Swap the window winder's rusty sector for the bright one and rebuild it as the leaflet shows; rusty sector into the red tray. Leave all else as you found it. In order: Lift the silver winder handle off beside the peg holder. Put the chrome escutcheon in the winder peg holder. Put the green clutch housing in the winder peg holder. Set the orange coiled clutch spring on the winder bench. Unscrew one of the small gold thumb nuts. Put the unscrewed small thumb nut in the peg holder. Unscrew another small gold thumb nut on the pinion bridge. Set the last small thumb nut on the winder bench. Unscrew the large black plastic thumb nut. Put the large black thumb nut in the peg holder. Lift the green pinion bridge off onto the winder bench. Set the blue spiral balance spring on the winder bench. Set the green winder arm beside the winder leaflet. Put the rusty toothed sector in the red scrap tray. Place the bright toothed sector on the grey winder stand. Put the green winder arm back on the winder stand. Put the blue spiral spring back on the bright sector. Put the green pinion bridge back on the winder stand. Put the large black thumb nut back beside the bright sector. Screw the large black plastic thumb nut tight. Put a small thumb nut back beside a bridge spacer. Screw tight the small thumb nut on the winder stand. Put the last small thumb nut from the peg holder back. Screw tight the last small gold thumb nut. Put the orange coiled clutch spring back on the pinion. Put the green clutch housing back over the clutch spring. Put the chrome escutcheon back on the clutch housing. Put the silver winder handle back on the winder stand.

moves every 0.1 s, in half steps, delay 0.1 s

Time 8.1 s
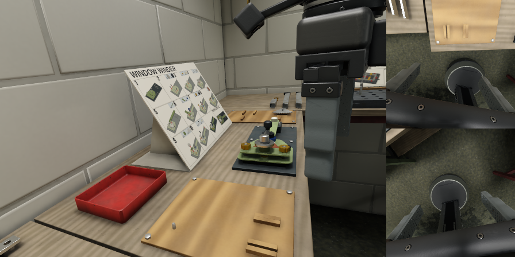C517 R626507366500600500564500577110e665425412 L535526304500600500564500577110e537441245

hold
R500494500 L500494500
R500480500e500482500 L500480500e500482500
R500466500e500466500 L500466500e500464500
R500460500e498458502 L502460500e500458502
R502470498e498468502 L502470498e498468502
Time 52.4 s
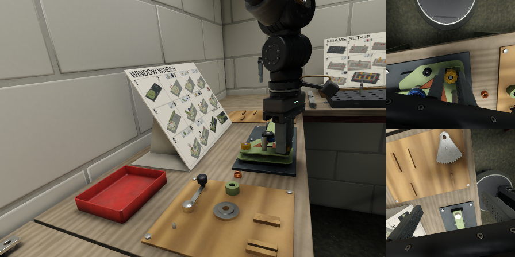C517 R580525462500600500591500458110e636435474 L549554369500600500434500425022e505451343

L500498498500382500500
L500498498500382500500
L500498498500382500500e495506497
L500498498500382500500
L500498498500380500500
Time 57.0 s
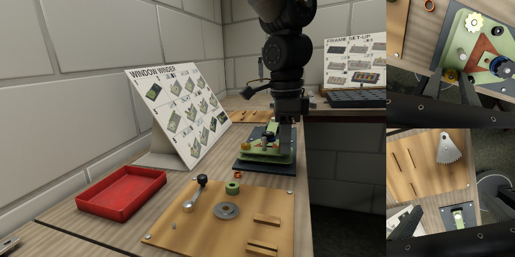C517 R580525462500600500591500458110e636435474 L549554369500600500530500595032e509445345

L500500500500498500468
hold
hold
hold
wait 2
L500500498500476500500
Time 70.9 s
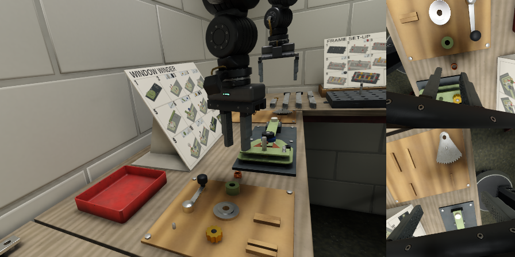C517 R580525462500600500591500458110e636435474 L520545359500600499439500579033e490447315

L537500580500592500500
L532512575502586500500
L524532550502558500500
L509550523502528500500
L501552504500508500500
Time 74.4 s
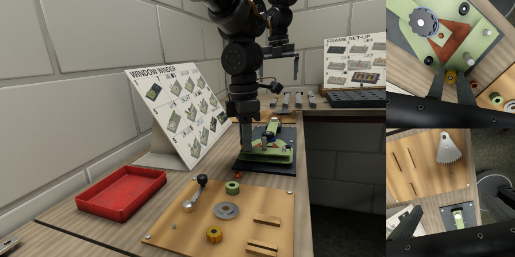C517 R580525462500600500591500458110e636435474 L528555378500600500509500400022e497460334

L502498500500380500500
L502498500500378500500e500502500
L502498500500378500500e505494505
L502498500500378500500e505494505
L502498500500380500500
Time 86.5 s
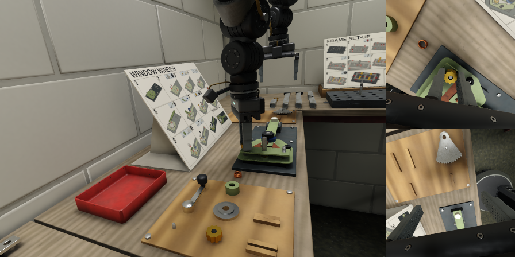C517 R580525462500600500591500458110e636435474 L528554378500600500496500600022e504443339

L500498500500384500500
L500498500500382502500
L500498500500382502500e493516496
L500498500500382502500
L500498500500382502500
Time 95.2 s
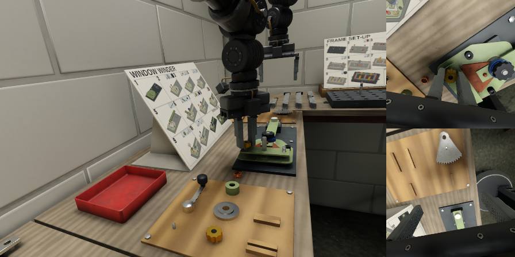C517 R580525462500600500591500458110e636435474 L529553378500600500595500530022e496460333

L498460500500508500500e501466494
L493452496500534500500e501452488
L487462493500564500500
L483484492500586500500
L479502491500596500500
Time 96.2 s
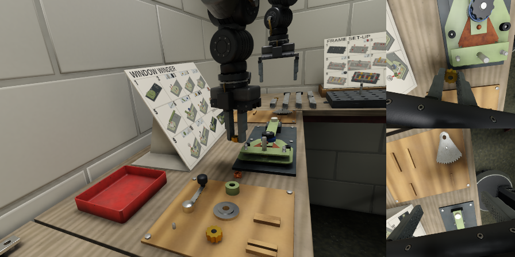C517 R580525462500600500591500458110e636435474 L522548375500600500563500423022e495450328

L479514491500598500500e496494491
L479516491500598500500e497496493
L479514491500598500500e497496493
L480514489500600500500e497494493
L482514490500598500500e497494493
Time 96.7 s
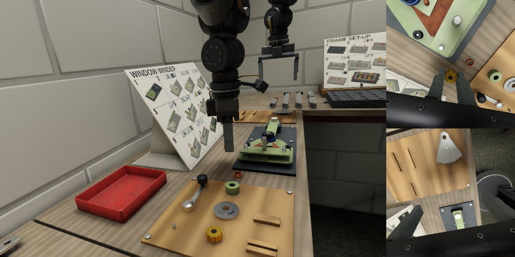C517 R580525462500600500591500458110e636435474 L516552373500600500481500402022e495449327

L481514492500598500500e499494496
L479514491500598500500e501490496
L479514491500598500500e497498493
L481514492500600500500e489512485
L482514490500600498500
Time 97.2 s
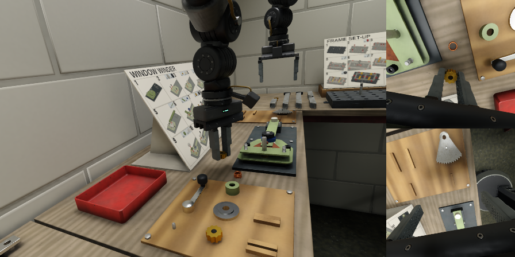C517 R580525462500600500591500458110e636435474 L511556370500600500412500452022e494448325

L480514489500598498500e487522485
L480514489500598500500e489514485
L481518492500592500500e490522490
L485522493500572500500e490526490
L491526496500550500500e493530496
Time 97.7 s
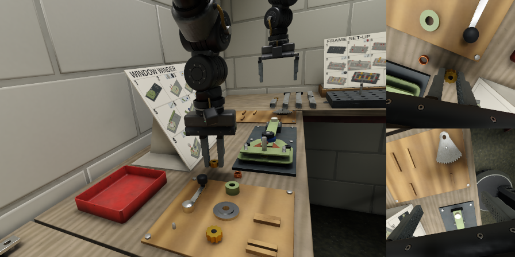C517 R580525462500600500591500458110e636435474 L506560368500600500406500533022e491453322

L497526497500526500500e498520502
L498520500500510500500
hold
L502502500
hold
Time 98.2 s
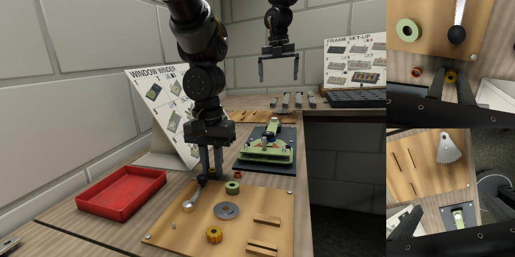C517 R580525462500600500591500458110e636435474 L505565367500600500413500549022e491457322

hold
L500502500500500500511
hold
hold
hold
hold
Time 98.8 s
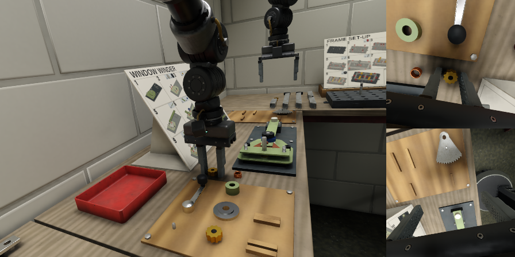C517 R580525462500600500591500458110e636435474 L505565368500600500413500549033e491457322

L502482498500500500509
L506466501500504500500
L524452514500520500500
L547446527500538500500
L569450538500554500500
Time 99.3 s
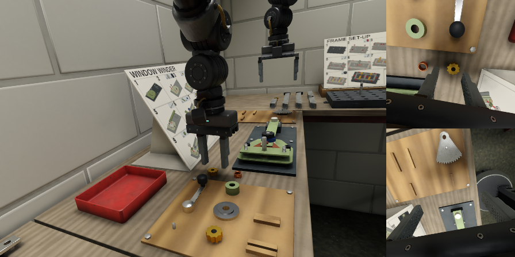C517 R580525462500600500591500458110e636435474 L509558369500600500417500556042e491453322

L582460547500564500500
L585466550500570500500
L586468548500570500500
L586468548500570500500
L588470548500570498500e564466562
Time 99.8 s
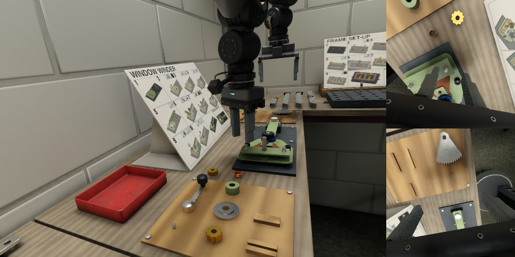C517 R580525462500600500591500458110e636435474 L529548381499600500462500593042e502444336

L588478548500568498500
L580494545500562500500
L551522530500542500500
L520544513
L502548500
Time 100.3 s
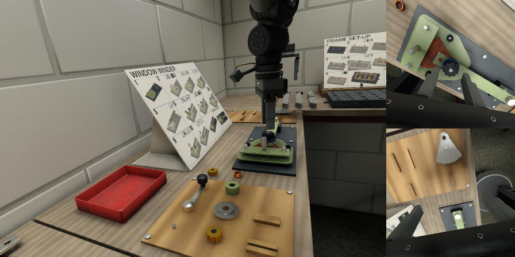C517 R581525462500600500591500458110e636435474 L547547392500600500512500599042e517440351

L497536497
L498518498500500500500
hold
L502500500
hold
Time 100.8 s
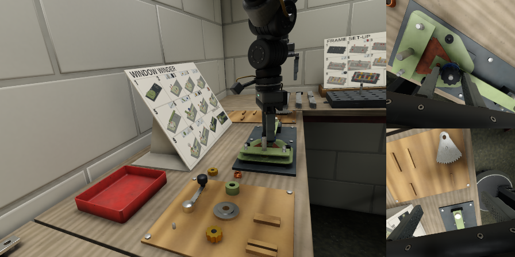C517 R580525462500600500591500458110e636435474 L547554392500600500512500599042e517446353

hold
L498500500500500500460
L500500500500500500460
L500500500500500500462
hold
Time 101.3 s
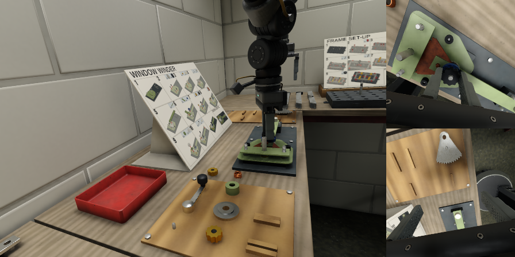C517 R580525462500600500591500458110e636435474 L547554392500600500512500599031e517446353

hold
L500498500500454500500
L500498500500408500500
L500498500500386500500
L500498500500384500500
L500498500500382500500e489520495
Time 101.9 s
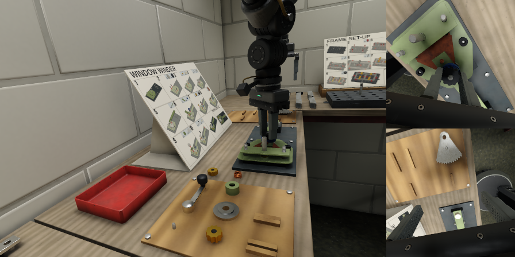C517 R580525462500600500591500458110e636435474 L547554392500600500461500592031e515449353

L500498500500382500500
L500498500500384502500
L500498500500382502500
L502498500500382502500
L502498500500384502500
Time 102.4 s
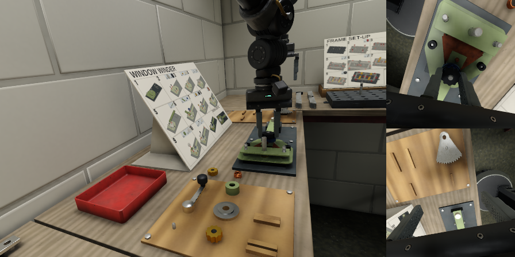C517 R580525462500600500591500458110e636435474 L547554392500600500401500512031e512456351

L502498500500384502500e494520499
L500498500500384502500e503500503
L500498500500382502500e505490503
L500498500500382502500
L500498500500382500500e505496503
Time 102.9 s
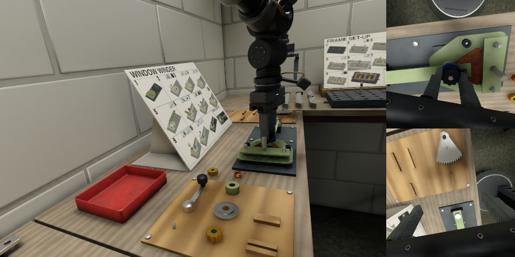C517 R580525462500600500591500458110e636435474 L547554392500600500438500421031e510459351

L500498500498384500500
L500498500498384500500e505494503
L500498500498382500500e505492503
L500498500498384500500
L500498500498384500500e503500503
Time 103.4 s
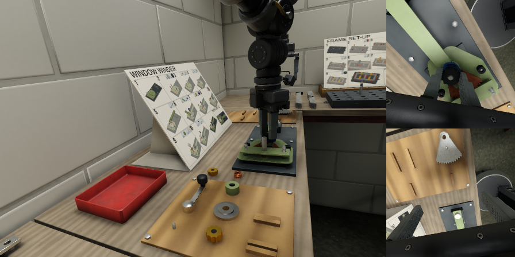C517 R580525462500600500591500458110e636435474 L547553392500600500537500407031e511458351

L500498500498382500500e503500503
L500498500498382500500e500498500
L500498500498382500500e502492500
L500498500500392500500
L500498500500428500500
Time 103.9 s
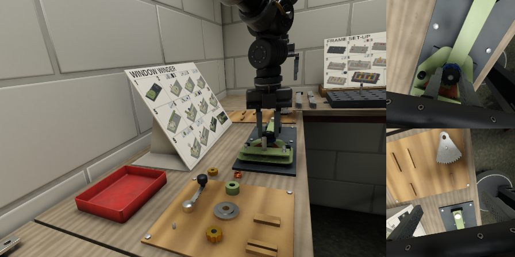C517 R580525462500600500591500458110e636435474 L547553392500600500599500485031e511459351

hold
hold
hold
L500498500500500500511
hold
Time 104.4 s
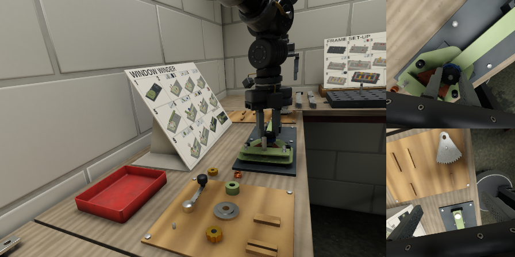C517 R580525462500600500591500458110e636435474 L547553392500600500599500516031e510460351

hold
hold
L502500498498526500500
L500502498498570500500e505484503
L500500500500604500500
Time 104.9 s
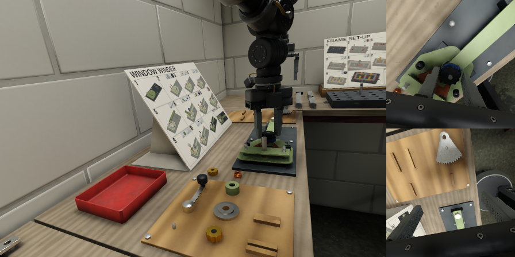C517 R580525462500600500591500458110e636435474 L547553392500600500600500504042e511459351

L500500500500614498500e511472505
L502500498500618498500
L500500498500618500500
L498500500500618500500
L500498500500618500500e515472505
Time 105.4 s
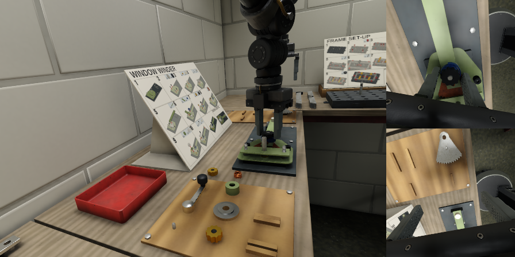C517 R580525462500600500591500458110e636435474 L547553392500600500556500417042e513453352

L500498500500618500500
L500498500500618500500
L500500500500618500500e515474505
L500500498500616500500
L500500498500616498500
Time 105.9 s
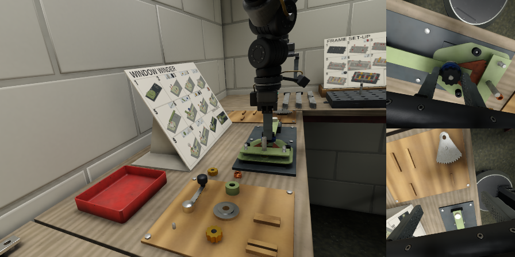C517 R580525462500600500591500458110e636435474 L547553392500600500455499411042e517447353

L500500500500616498500e502492498
L498500500500618500500
L500500500500616500500e500500500
L500498500500616500500
L500500500500618500500e496506499
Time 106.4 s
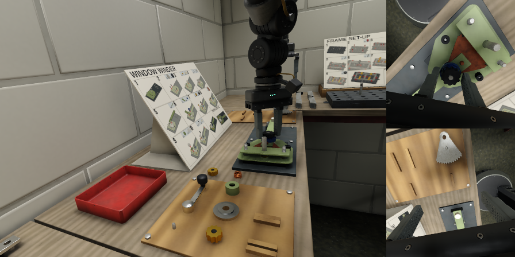C517 R580525462500600500591500458110e636435474 L547553392500600500400500493042e519444354

L500500500500620500500
L500500500500618498500e497502497
L500498500500618498500e497502497
L500500498500616500500
L500500498500616500500e498502500
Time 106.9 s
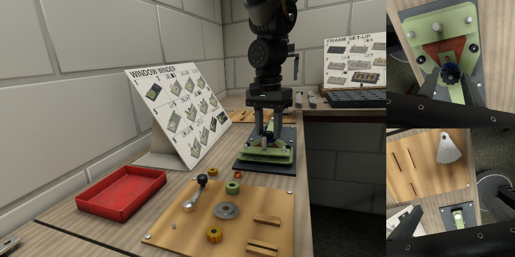C517 R580525462500600500591500458110e636435474 L547553392500600500445500583042e519444354

L500500500500616500500
L500500500500592500500
L500498500500548500500
L500500498
hold
